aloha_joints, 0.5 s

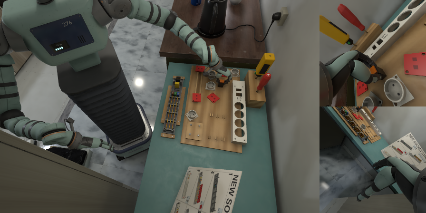R joints 34 29 -38 101 75 -82 12, 439 -50 109, 0 0 -100, 47 88 0, 81, tips 13 -10 103, 18 89 104, 3 90 105. L joints -12 52 11 90 44 -74 77, 325 630 47, 0 0 -100, -54 -84 0, 23, tips 13 -22 104, 18 -57 105, 4 -57 105. Torso joints 370. Base. Camera 769 163 819, -50 12 -86, 38 92 -9
[-0.212, 0.912, 0.193, 1.579, 0.771, -1.288, 1.338, 0.28, 0.013, -0.022, 0.104, 0.018, -0.057, 0.105, 0.004, -0.057, 0.105, 0.599, 0.499, -0.664, 1.766, 1.304, -1.431, 0.215, 1.00, 0.013, -0.010, 0.103, 0.018, 0.089, 0.104, 0.003, 0.090, 0.105, 0.370, 0.000, 0.000, 0.000]

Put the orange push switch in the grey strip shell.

[-0.257, 0.948, 0.259, 1.727, 0.870, -1.450, 1.412, 0.10, 0.014, -0.040, 0.099, 0.018, -0.043, 0.101, 0.004, -0.050, 0.103, 0.598, 0.499, -0.664, 1.768, 1.305, -1.430, 0.215, 1.00, 0.013, -0.010, 0.103, 0.018, 0.089, 0.104, 0.003, 0.090, 0.105, 0.370, 0.000, 0.000, 0.000]
